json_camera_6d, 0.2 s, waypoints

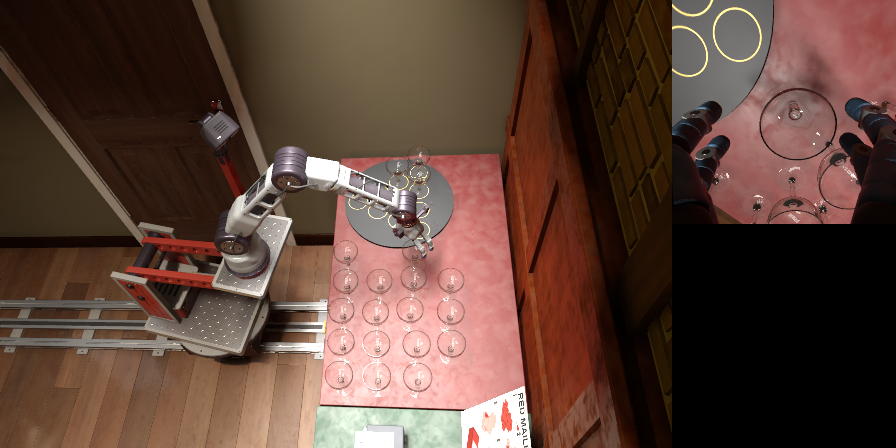R 272 58 1997, 23 46 86, 67 57 -48, 111, tips 18 -64 147, 18 63 147, -18 63 147, -18 -63 147. Base. Camera 1852, -13 -55 -82
{"arm": {"position": [0.272, 0.058, 1.997], "rotation": [0.709, -0.683, 0.178, 0.667, 0.566, -0.484], "gripper": 0.111, "thumb": [0.018, -0.064, 0.147], "index": [0.018, 0.063, 0.147], "middle": [-0.018, 0.063, 0.147], "ring": [-0.018, -0.063, 0.147]}, "base": [0.000, 0.000, 0.000]}

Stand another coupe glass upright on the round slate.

{"arm": {"position": [0.274, 0.074, 1.990], "rotation": [0.695, -0.694, 0.187, 0.682, 0.554, -0.477], "gripper": 0.111, "thumb": [0.018, -0.064, 0.147], "index": [0.018, 0.063, 0.147], "middle": [-0.018, 0.064, 0.147], "ring": [-0.018, -0.063, 0.147]}, "base": [0.000, 0.000, 0.000]}
